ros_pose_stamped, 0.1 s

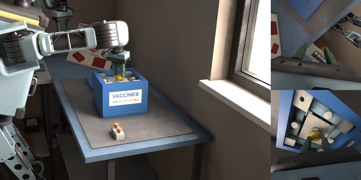R 496 -73 189, 12 10 -99, -65 76 0, 33. L 296 370 318, 0 0 -100, -83 -56 0, 58. Base. Camera 14 -1578 715, 33 87 -36, 94 -34 3
right_pose: {position: {x: 0.4965, y: -0.0727, z: 0.1892}, orientation: {x: -0.344, y: 0.936, z: 0.026, w: 0.073}}
right_gripper: {position: 0.0333}
left_pose: {position: {x: 0.2962, y: 0.3698, z: 0.3184}, orientation: {x: -0.883, y: 0.470, z: -0.001, w: 0.001}}
left_gripper: {position: 0.0577}
base: {forward: 0.0000, left: 0.0000, turn_left: 0.000}

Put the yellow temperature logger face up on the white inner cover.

right_pose: {position: {x: 0.4965, y: -0.0727, z: 0.1842}, orientation: {x: -0.344, y: 0.936, z: 0.026, w: 0.074}}
right_gripper: {position: 0.0272}
left_pose: {position: {x: 0.2964, y: 0.3698, z: 0.3183}, orientation: {x: -0.883, y: 0.470, z: -0.001, w: 0.002}}
base: {forward: 0.0001, left: 0.0001, turn_left: 0.000}
